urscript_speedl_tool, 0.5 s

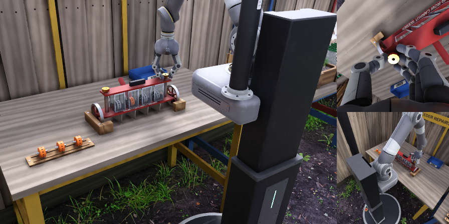R 11 537 1393, 0 100 0, -100 0 2, 25, tips 0 -23 176, 30 17 176, 0 25 178, -30 13 177. Base. Camera 719, 2 47 88, 100 -4 0

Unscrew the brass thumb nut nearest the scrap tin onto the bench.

speedl(in_tool([-0.003, 0.002, 0.001, 0.01, -0.01, -2.07]), a=5)
rq_move(237)
set_thumb([0.000, -0.004, 0.002])
set_index([0.000, -0.001, 0.000])
set_middle([0.000, 0.002, 0.000])
set_ring([0.000, 0.000, 0.000])
set_base([0.000, 0.000, 0.000])
